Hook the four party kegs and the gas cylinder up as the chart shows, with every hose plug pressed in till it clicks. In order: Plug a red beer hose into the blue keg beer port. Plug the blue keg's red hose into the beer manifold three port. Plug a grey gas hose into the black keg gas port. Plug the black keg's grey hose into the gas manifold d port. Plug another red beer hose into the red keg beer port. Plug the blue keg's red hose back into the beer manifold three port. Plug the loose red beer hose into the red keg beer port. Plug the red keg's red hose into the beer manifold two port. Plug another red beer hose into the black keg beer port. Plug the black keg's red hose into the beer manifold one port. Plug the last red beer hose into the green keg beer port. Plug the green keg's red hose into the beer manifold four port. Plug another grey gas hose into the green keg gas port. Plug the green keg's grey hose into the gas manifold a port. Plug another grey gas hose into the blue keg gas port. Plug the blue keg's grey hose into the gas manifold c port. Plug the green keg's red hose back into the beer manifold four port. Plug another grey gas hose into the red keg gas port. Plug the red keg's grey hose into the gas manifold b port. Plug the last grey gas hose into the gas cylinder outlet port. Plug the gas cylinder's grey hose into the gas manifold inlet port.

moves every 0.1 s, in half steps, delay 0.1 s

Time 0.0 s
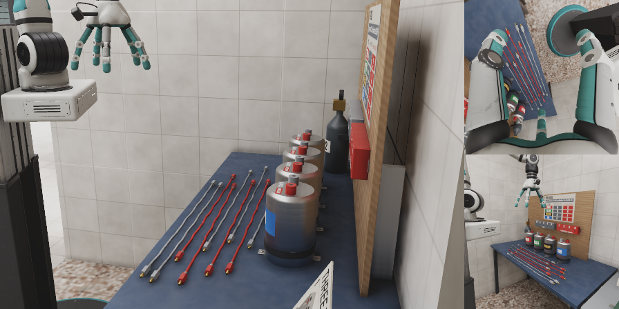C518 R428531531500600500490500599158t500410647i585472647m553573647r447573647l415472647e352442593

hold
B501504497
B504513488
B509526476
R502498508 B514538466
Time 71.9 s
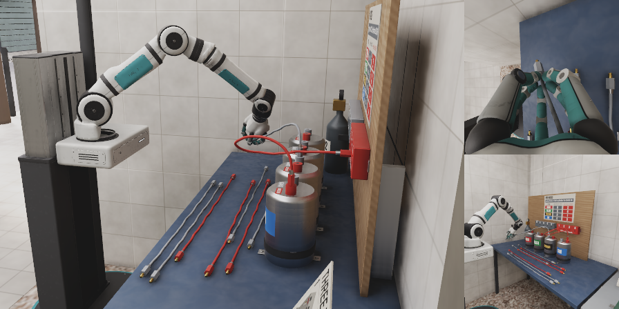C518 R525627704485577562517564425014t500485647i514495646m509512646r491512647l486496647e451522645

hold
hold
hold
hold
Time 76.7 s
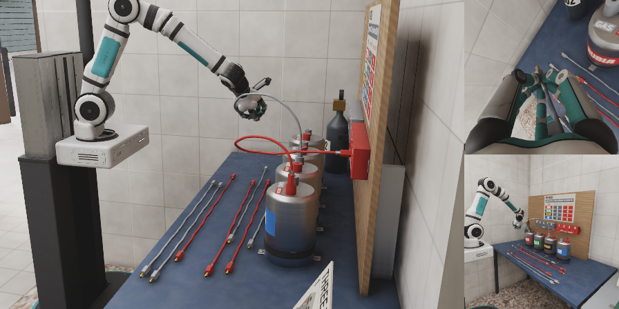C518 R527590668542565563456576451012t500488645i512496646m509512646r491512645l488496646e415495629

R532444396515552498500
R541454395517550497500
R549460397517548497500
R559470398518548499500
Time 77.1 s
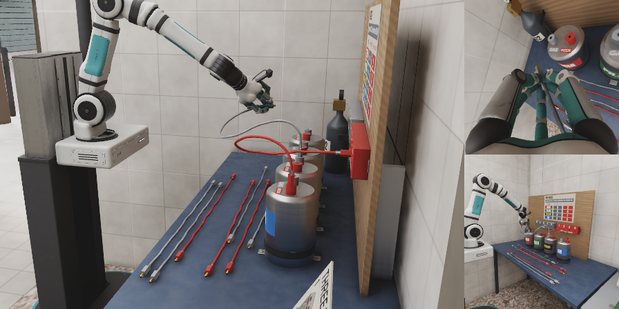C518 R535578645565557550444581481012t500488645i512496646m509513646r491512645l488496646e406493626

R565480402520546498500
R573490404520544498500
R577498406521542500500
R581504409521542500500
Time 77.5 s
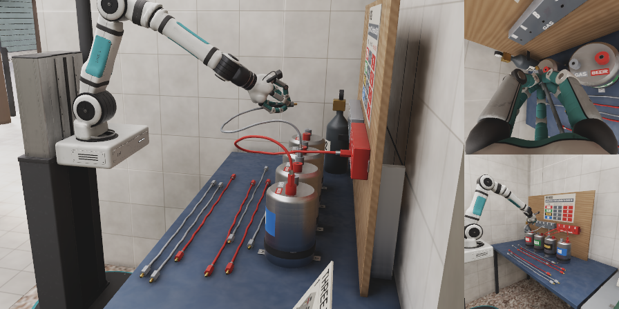C518 R551573622580551532443581513012t500488645i512496646m509513646r491512645l488496646e412495623

R582510410520540498500
R583524421520536498500
R582538434518530499500
R569550455514520501500
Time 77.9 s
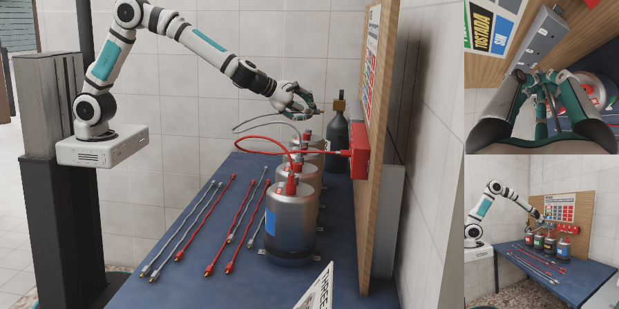C518 R569576602587547515451577542012t500488645i512496646m509513646r491512645l488496646e427501618

R552552474510512501500
R532538488505508501500
R517520497
R505506501
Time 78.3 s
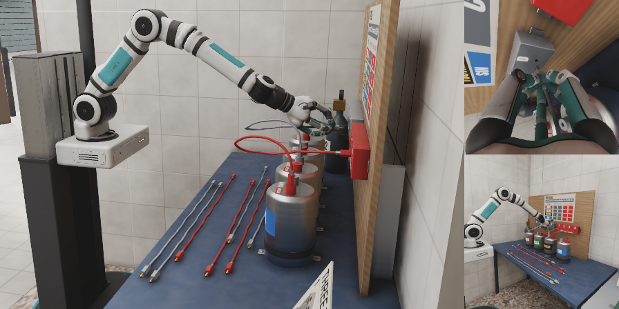C518 R581587595588547509455572553012t500488645i512496646m509513646r491512645l488496646e439510614

Ri485506490m488485489r512488490l514506491
hold
hold
hold
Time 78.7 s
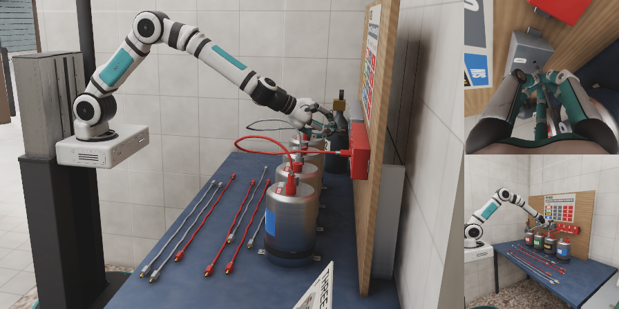C518 R582588595588547509456572553012t500488645i512496646m509513646r491512645l488496646e440511614

hold
hold
hold
hold
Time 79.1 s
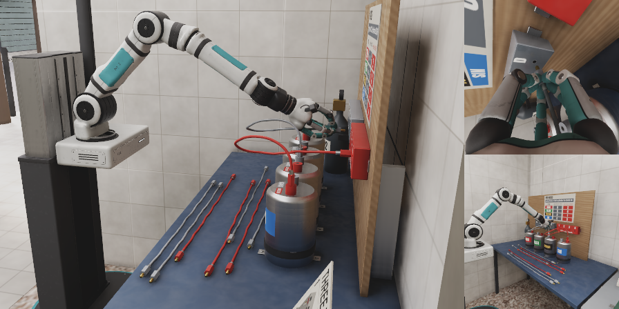C518 R582588595588547509456572553012t500488645i512496646m509513646r491511645l488496646e440511614

hold
hold
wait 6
Rr513488489l514507490
R501498497
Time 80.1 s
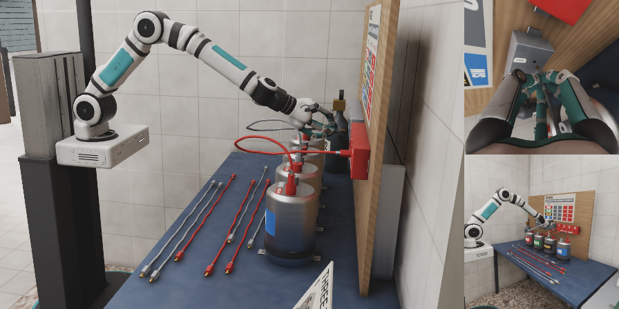C518 R582588595588547509456572553012t500488645i512496646m509513646r491511645l488496646e440511614

R507498496501498497500
R510498494
R510496494501498497500
R511496496
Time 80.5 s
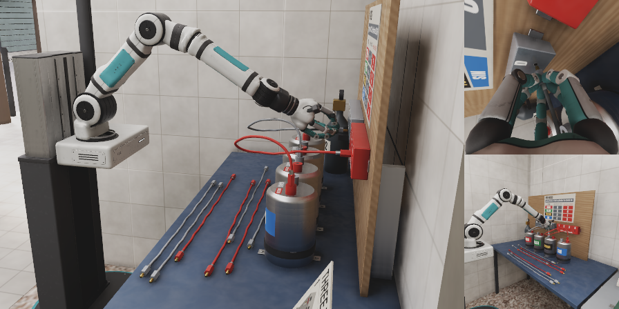C518 R585588595588546510456572553012t500489645i512496646m509513646r491512645l488496646e441512613

R511498496
R513498495
R519496493m488485488l513507491
R524496493
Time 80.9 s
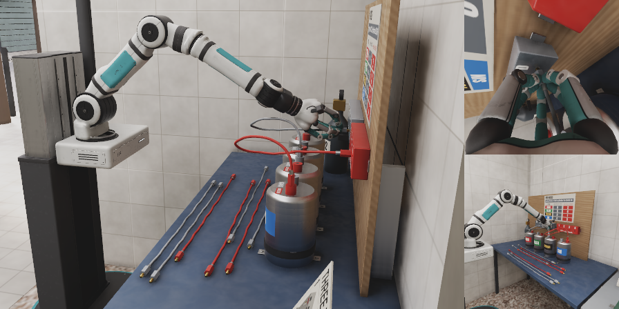C518 R587588594588546510456573553012t500489645i512496646m509513646r491512645l489497645e443514613

R525498492
R525498492m490484490r510485490l516504490
R518498494
R516498495499502498500
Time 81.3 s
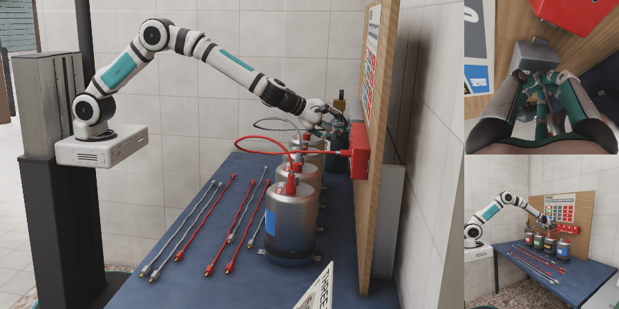C518 R590588593588546511455572553012t500490644i512498645m509514646r491513645l489498645e446517612

R510498497
R503498498
R499498498
R497498499
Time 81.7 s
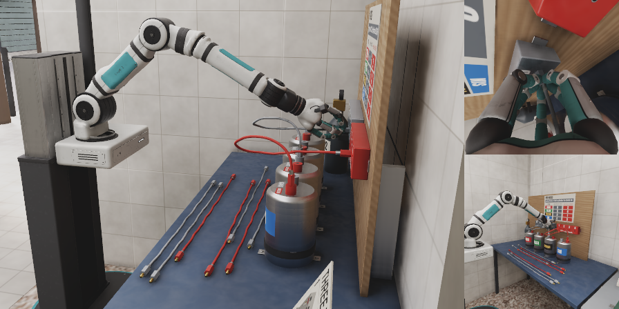C518 R589588594588546510456573553012t500490644i512497645m509514646r490512645l489497645e445516612

hold
R499498498t500508495m490486490r511487491
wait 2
Rt500505497i490503494m494491495r507492495l510503494
Rt500501499i498501499m499498499r501499499l502501499
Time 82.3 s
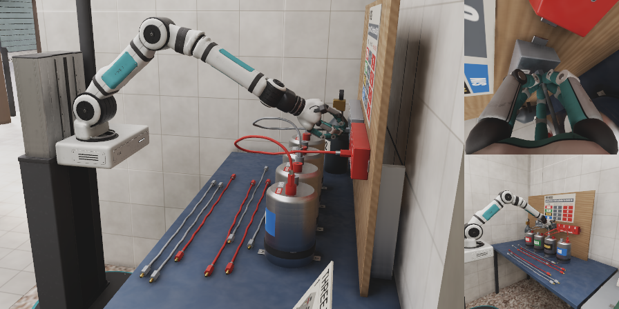C518 R589588594588546510456573553012t500489644i512497645m509513646r490512646l488496645e445516612

Rt500499500i501500500m500501500r500501500l499500500
Rm500501500r500501500
Rt500499500m500500499r500500499l499500500
Rt500499500i501500500m501500500r500500499
Rt500495500i504499500m503503500r498503500l496498500
Rt500489501i510496500m506507500r495508500l490496500
Rt500486501i513495500m509511500r492512500l487495500
Rt500486502i513495501m508511501r492512501l486496501
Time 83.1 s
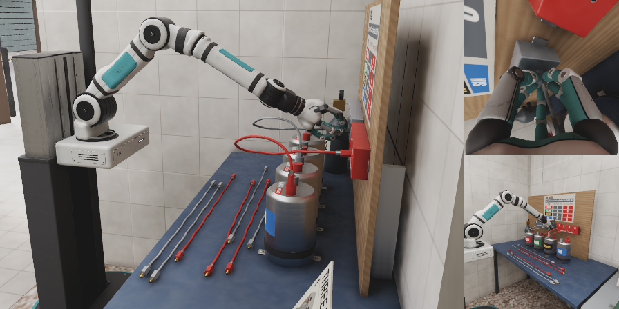C518 R589588593588546510456573553023t500483645i517495646m512517646r487516646l484495646e445516612

Rt500488501i512496501m507509501r493510501l488496501
Rt500492501m504505501r497505501
Rt500495500m501501500
Rt500495501
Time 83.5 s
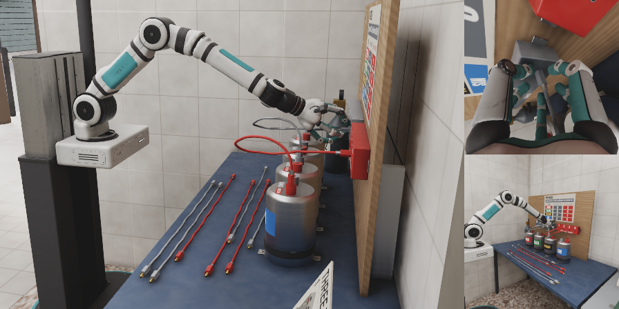C518 R589588594588546510456573553051t500469646i531490646m521528647r479528646l469490647e445516612

Rt500495501
Rt500495502r500499500
Rt500494502
hold
R495492496t500494502
R484478489t500493502
R470460485
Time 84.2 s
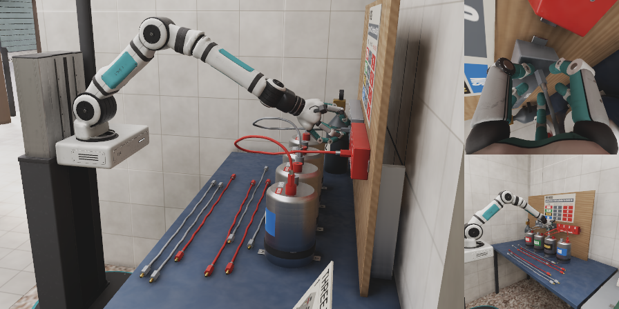C518 R589587593588546510456573553052t500467646i533490646m520528647r479528646l467489647e444515613

R456442484t500498500
R448430486t500503499
R447426492498498501500t500504499
R442434497488492500500
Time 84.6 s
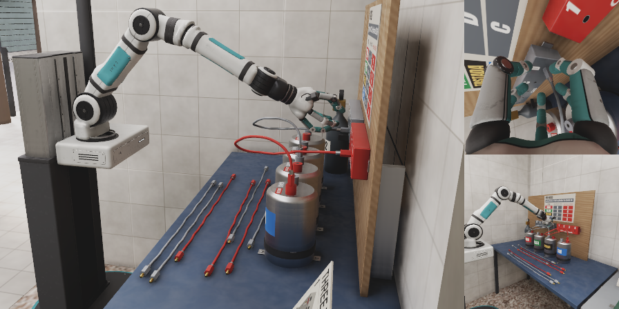C518 R581576590589545510457573553056t500462647i533490646m520528647r479528646l467489647e435508613

R433452500469482499500
R426466500454474501500
R423476494450472502500
R422484485447472501500
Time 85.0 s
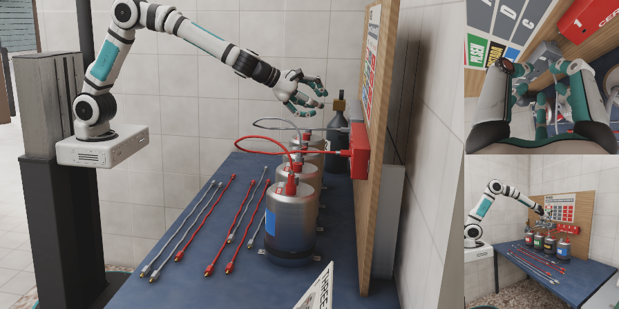C518 R567565590587548510452582531054t500465647i533490646m520528647r479528646l467489647e422499616

R422490481447470501500
R424494477448470503500
R425496475448472503500
R427496474448472503500
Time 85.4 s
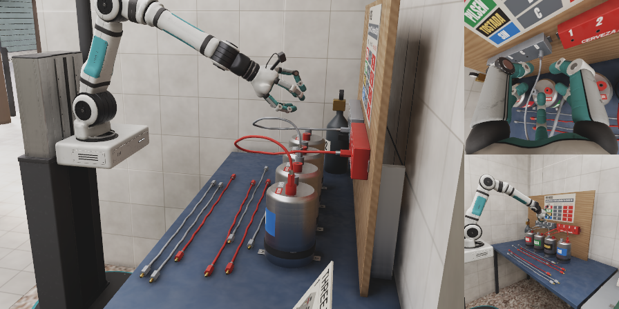C518 R550562586585552509449585486054t500465647i533490646m520528647r479528646l467489647e409494619

R427496474448470503500
R428496473447470505500
R427498471447470505500
R426498472449470504500
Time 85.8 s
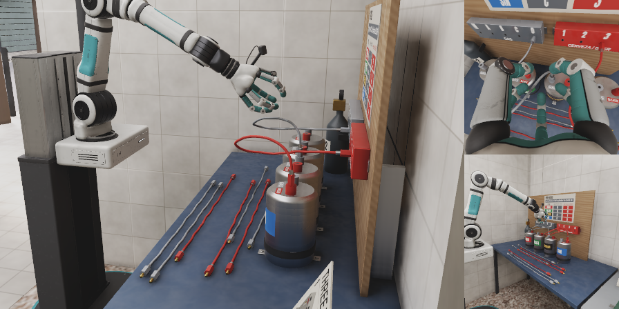C518 R534562581582557506456570443054t500465647i533490646m520528647r479528646l467489647e398491622

R426498472450470506500
R427498471448470507500
R426500469449470509500
R426502469451470510500
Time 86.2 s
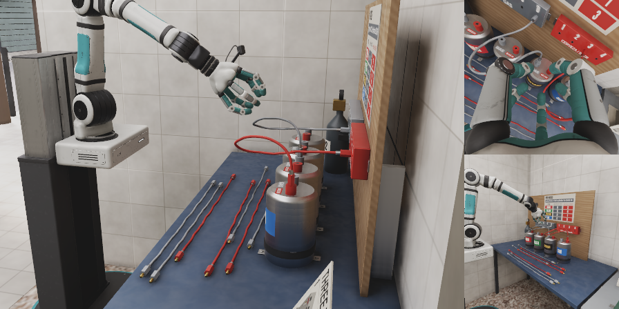C518 R518562574579561501471539413054t500465647i533490646m520528647r479528646l467489647e388490627

R428504468451470510500
R429510465452468512500
R429516463453468514500
R433520461455466517500
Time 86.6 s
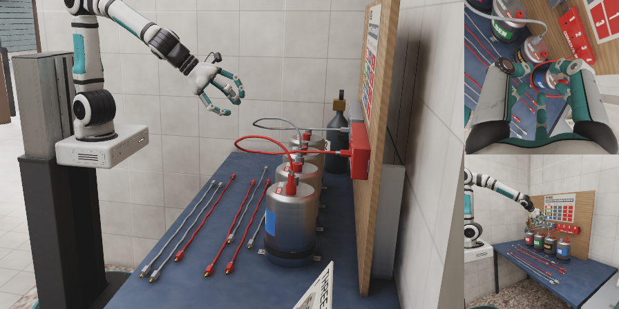C518 R501563567575566496493501400054t500465647i533490646m520528647r479528646l467489647e381490632

R436526459456466519500
R440536457459464522500
R445544453461462525500
R453548451464460526500
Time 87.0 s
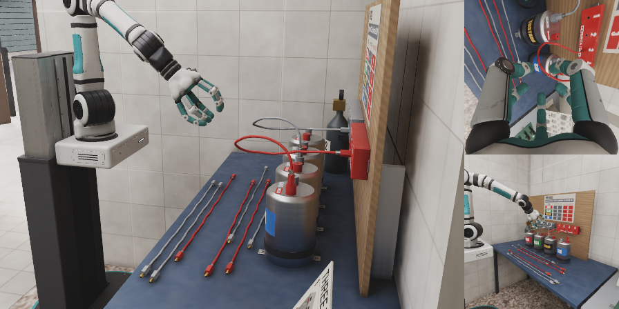C518 R487570558567574491521469407054t500465647i533490646m520528647r479528646l467489647e380490634

R460554452469456525500
R467558452473454525500
R475560454475452524500
R479562457476450523500
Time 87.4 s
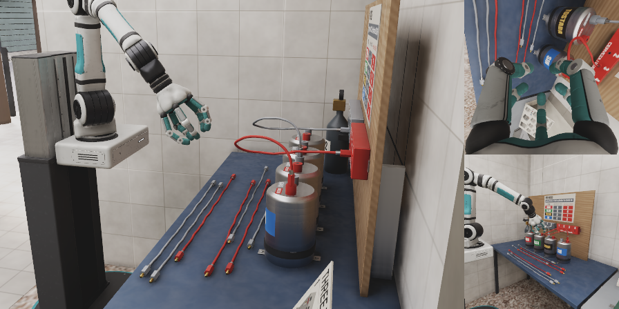C518 R477582548555583492556456430054t500465647i533490646m520528647r479528646l467489647e386490627

R484562456481450523500
R487562459483448522500
R490564459483446519500
R493564460485446518500
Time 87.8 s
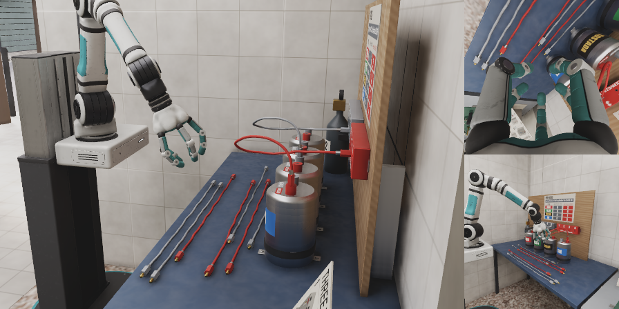C518 R474596538542591498585460465054t500465647i533490646m520528647r479528646l467489647e396492613

R496562461486446515500
R497562463488444514500
R499560463488444514500
R504558463488444512500
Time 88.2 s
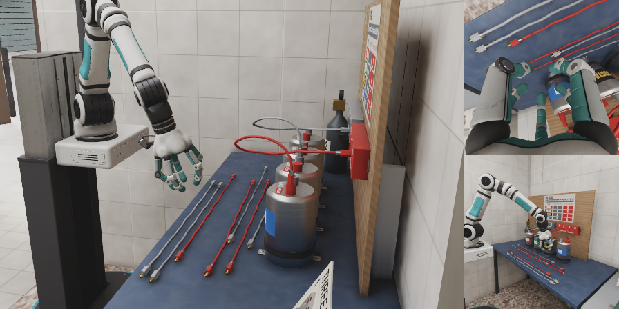C518 R472611530530595505595469508054t500465647i533490646m520528647r479528646l467489647e405498599

R509558464490444511500
R512556465490442511500
R517554467491442508500
R524550470490442506500
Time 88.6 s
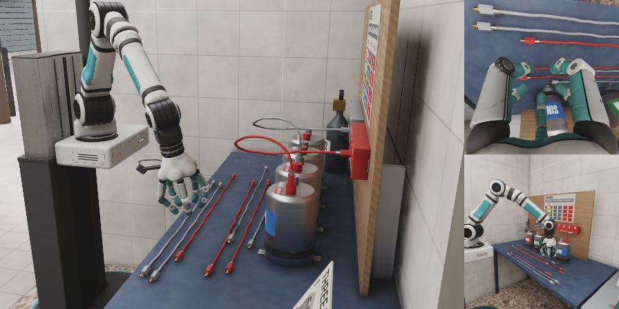C518 R474624521519598508584480551054t500465647i533490646m520528647r479528646l467489647e414507586

R532544472490442506500
R541538476489442504500
R548532479490444503500
R554528482489444502500
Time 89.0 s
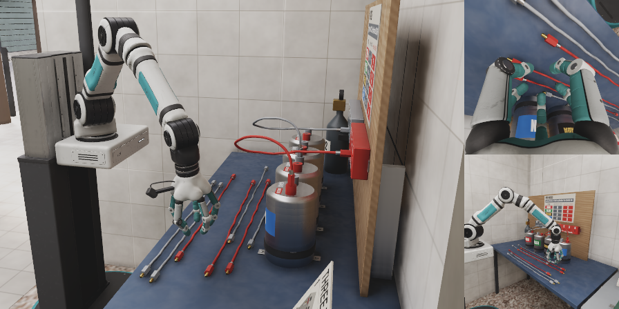C518 R481635515510599508553488584054t500465647i533490646m520528647r479528646l467489647e423517578

R562524482488442503500
R565522485488444503500
R566520487487450501500
R558516489488458500500
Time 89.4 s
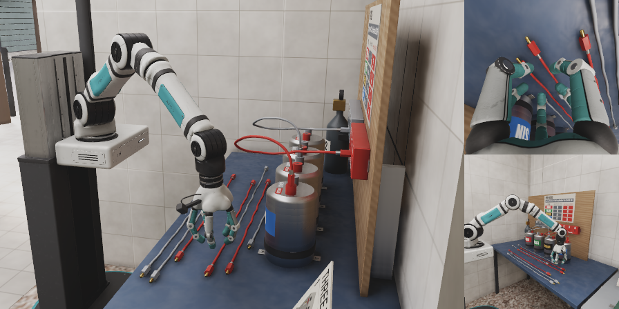C518 R494641510505600504513496599054t500465647i533490646m520528647r479528646l467489647e432528575

R538510494493472500500
R520504498496486500500
R507500500
R501498502499500498500
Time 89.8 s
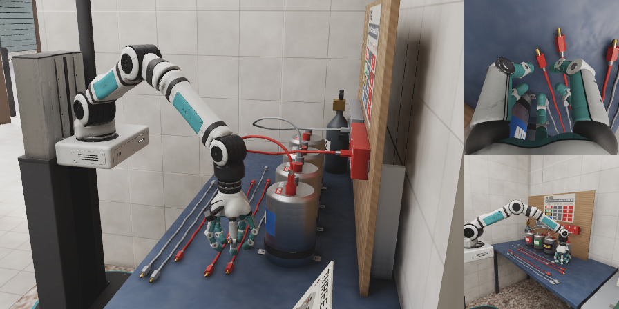C518 R504644508504600499490501599054t500465647i533490646m520528647r479528646l467489647e438535574

hold
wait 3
R499498503
hold
hold
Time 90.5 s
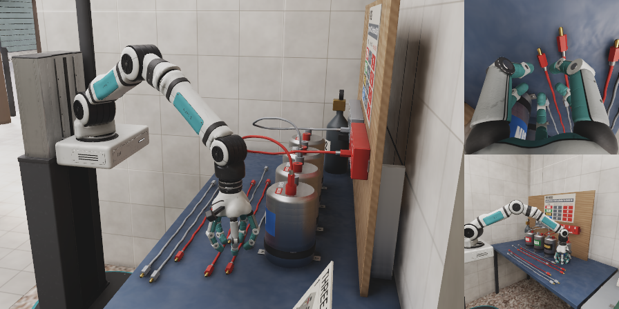C518 R504644508505600499490502599054t500465647i533490646m520528647r479528646l467489647e438535574

R499524503
R500548504500502500500
R500554504
R499544503500502500500t500502500i499500500m499499500r501499500l502501500
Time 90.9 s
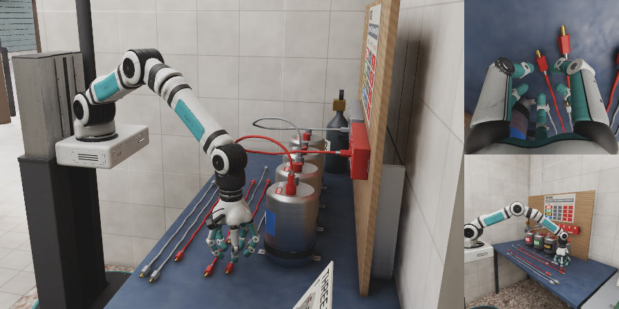C518 R504651509504600499490502600054t500465647i533490646m520528647r479528646l467489647e439537573

R497534502t500505500i495501500m497496500r503497500l505502500
R498522501t500505500
R498510501t500505500m497496500r503496500l505502500
Rt500505500i496502500m497496500r503496500l505502500
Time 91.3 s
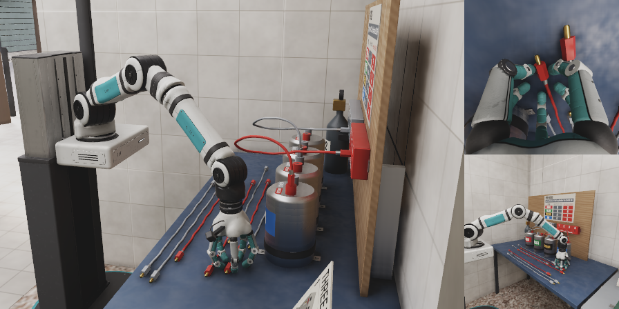C518 R504658509504600499491501600046t500470647i529490646m518525646r482525646l471491647e441542572

Rt500505500i496502500m497496500r503496500l505502500
Rt500505500i501500500m497496500r503496500l505502500
Rt500506500i501499500m497496500r503496500l506501500
Rt500506500m497496500r503496500l506501500
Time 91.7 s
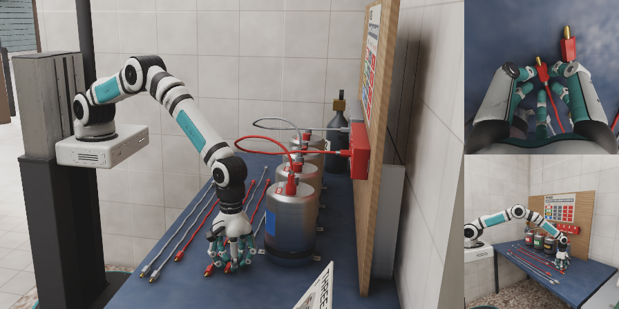C518 R504658509504600499491502600035t500474647i528492646m515520646r485521647l477493647e441542572

Rt500507499r503496500l506502499
Rt500507499m497496500r503496500l506502499
Rt500507499m497496500r503496500l505502500
Rt500507499m497496500r503496500l504501500
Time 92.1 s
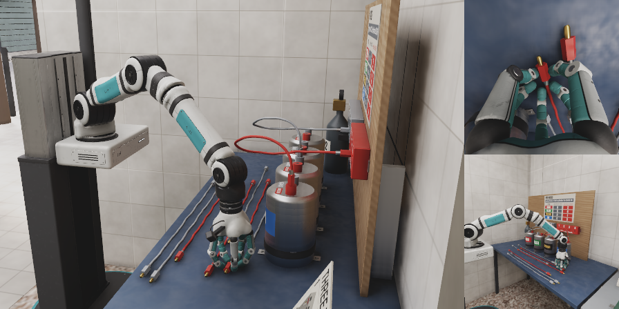C518 R504658509504600499491502600026t500479648i529492646m513517647r488516647l484495646e441542572

Rt500507499m497495500r503496500l505502500
Rt500508499m496495500r504495500l505502500
Rt500508498m499499499r504495499l505502500
Rt500509498r505494499l505502500
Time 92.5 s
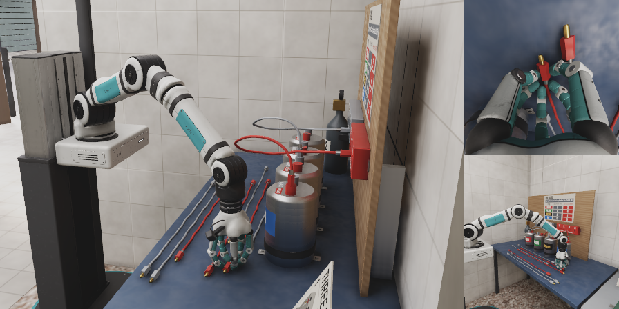C518 R504657509504600499491501600019t500483649i530492647m512516648r490513648l489496647e441542572

Rt500510498r505494499l506502501
Rr504494499l507502502
Rt500510498r505492501l508503500
Rt500511497r505491500l508503498
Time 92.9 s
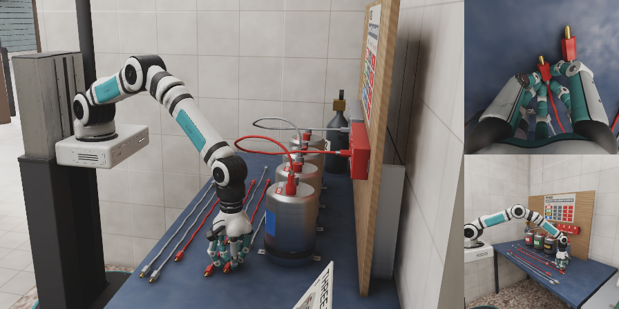C518 R505657509504600498491502600016t500487650i531493647m514518648r494510649l493498650e441542572

Rt500513498r506490498
R497508502500500500500t500513497i497499500m496496498r504493497l506502498
R495504503t500516491i488502496m490489494r509485492l515505492
R496498505t500521486i480504492m485481488r514476485l525507485
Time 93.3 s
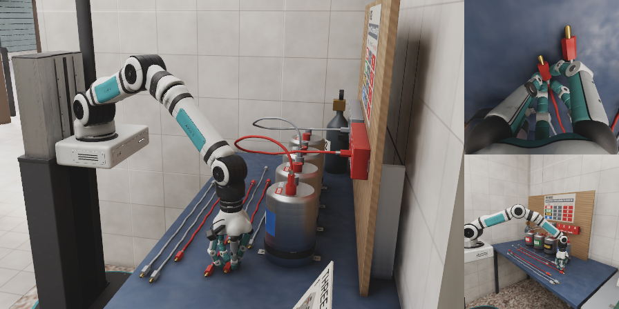C518 R505657509505600498491502600013t500489652i531492647m515518648r497509651l493498651e441541572

R498484504t500525483i475506488m482478484r517472480l530509480
R498464501t500522486i480504491m484481487r514475484l524507485
R498442501t500519489i483504493m486484490r511478487l519506489
R497434502
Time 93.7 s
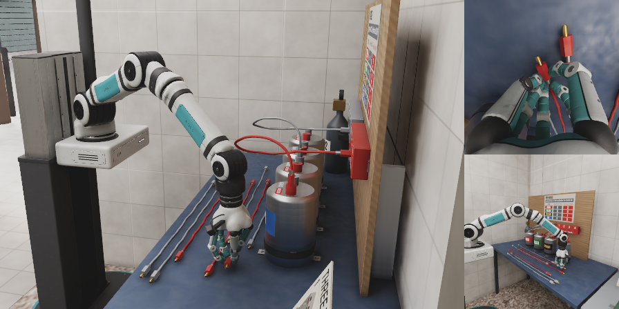C518 R504652509505600498491502600011t500490650i528493646m514517648r499509651l498500648e440539573

R497450502
R498474501
R500488500
hold
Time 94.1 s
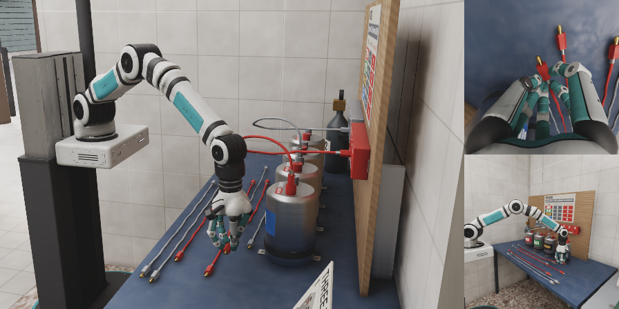C518 R504643509505600498491502600012t500490650i528493646m514517648r499509651l497499649e438534575

hold
hold
R472492507504508495500t500524485i477506489m483479484r515472480l526508482
R444484515509518492500t500526484i475506488m481477483r517470479l528509481
R415472522512528486500t500527482i473507486m480476481r518468476l530509478
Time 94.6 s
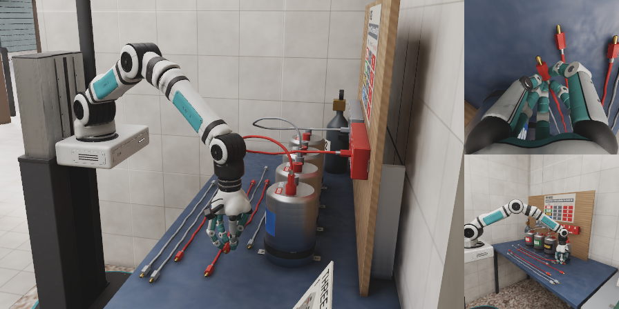C518 R502643509506600500494501600011t500490650i528493646m514517648r499509651l497499649e436532575

R399464534515534482500
R407444555511536480500t500528481i472507485m479475480r519466474l531510477
R430426574507534477500t500531478i468509481m477471475r522462468l535511471
R461412588502528476500t500533477i467509480m476470474r522461466l536511470
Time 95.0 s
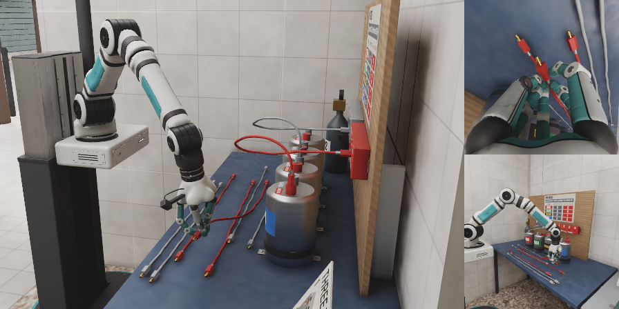C518 R483635517520598506517491598011t500490650i527493646m514516648r499509651l499500648e421514581

R486408594498522473500
R507406598495518473500t500532477
R519406596493516472500m476471474
R531408593492514470500
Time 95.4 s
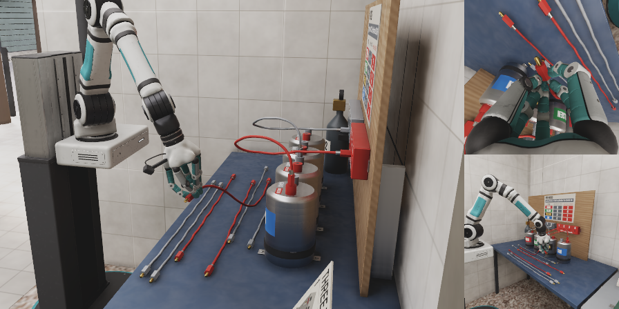C518 R480615537540592499533487594010t500491650i527493646m514516647r500509651l500500647e405497603

R541412590489514469500
R557422578488518472500
R571434562488526475500
R564456539490526478500
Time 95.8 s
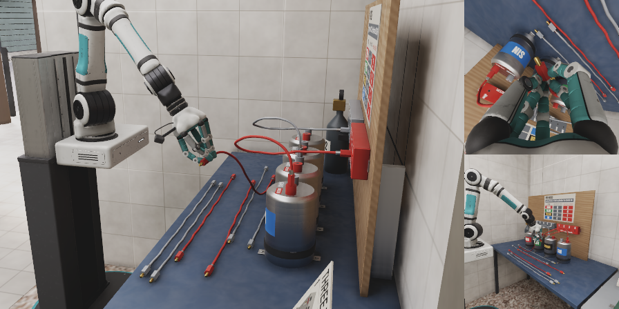C518 R490595556558580484542487590010t500491650i527493646m514516647r500509651l500500647e391490624

R549476520494522482500
R542486508497522483500
R547488505499524478500
R551490505499524470500
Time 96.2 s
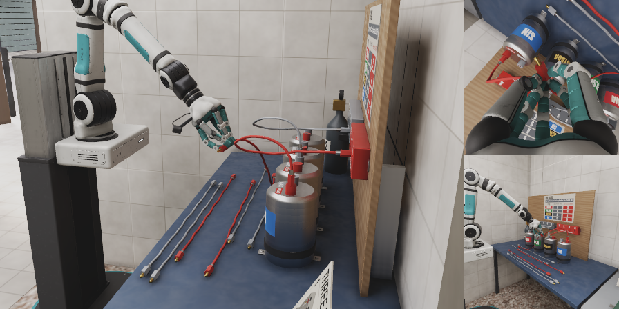C518 R502589561564570468556486581010t500491650i527493646m514515647r500509651l500500647e389490626

R547492500500522472500
R539494500503516473500
R535494500505512474500
R537498499508512470500
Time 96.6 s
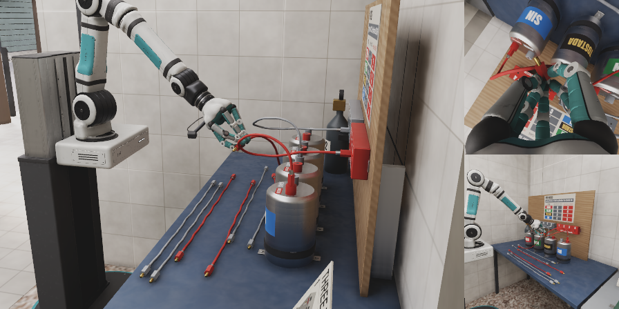C518 R512587561571557457565473571010t500491650i527492646m515515647r500509651l500500647e395491624

R546500496512514461500
R553500495518510455500
R552500493523506452500
R550502494529500451500
